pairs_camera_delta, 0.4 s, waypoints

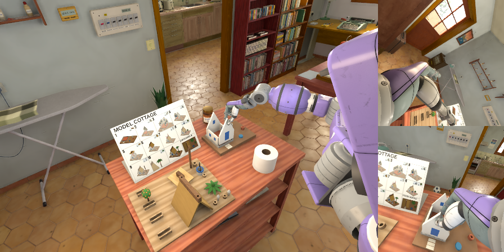R 188 -23 1024, -27 85 46, -48 -53 70, 0, tips 15 36 124, 16 54 125, 6 45 63, -10 43 56. L -74 220 262, -22 -54 81, 90 -44 -5, 96, tips 15 12 123, 21 -106 124, 4 -106 125, -13 -107 122. Base. Camera 1597, -7 -79 -61

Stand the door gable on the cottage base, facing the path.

R: position x=-2 y=+6 z=+11 rotation rx=+0.0 ry=+0.3 rz=+0.2 thumb thumb_x=+2 thumb_y=+13 thumb_z=-4 index index_x=+2 index_y=-13 index_z=-5 middle middle_x=+0 middle_y=+0 middle_z=+1 ring ring_x=+0 ring_y=+0 ring_z=+0 | base forward=+0 left=+0 turn_left=+0.0
